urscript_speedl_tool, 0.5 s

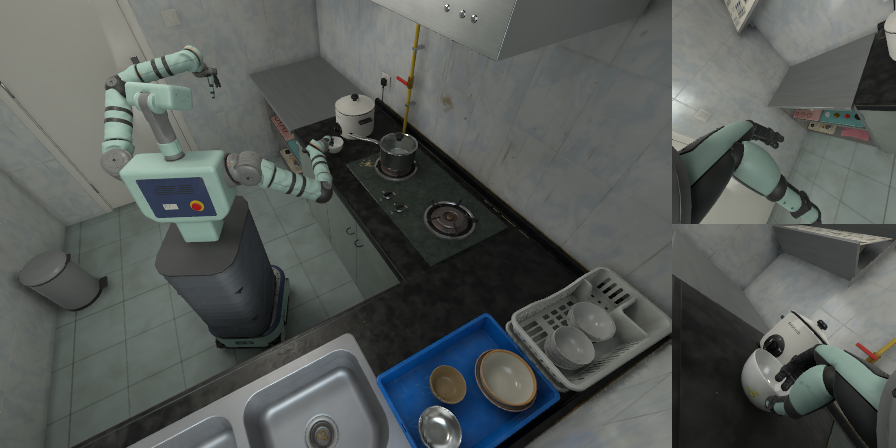R -87 999 1361, 19 88 43, 35 -47 81, 19, tips 13 24 105, 18 57 106, 3 54 106. L -573 658 1349, 0 100 0, 1 0 -100, 81, tips 13 10 103, 18 -89 104, 3 -90 105. Base. Camera 1061, -4 77 64, 100 5 0

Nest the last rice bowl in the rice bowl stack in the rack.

speedl(in_tool([0.001, -0.005, 0.023, 0.00, 0.00, 0.00]), a=5) # right
rq_move(255) # right
set_thumb([0.000, 0.016, -0.002]) # right
set_index([0.000, -0.023, -0.002]) # right
set_middle([0.000, -0.021, -0.002]) # right
speedl(in_tool([0.000, -0.001, 0.000, 0.00, 0.00, 0.00]), a=5) # left
rq_move(0) # left
set_thumb([0.000, 0.000, 0.000]) # left
set_index([0.000, 0.000, 0.000]) # left
set_middle([0.000, 0.000, 0.000]) # left
set_base([0.000, 0.000, 0.000])
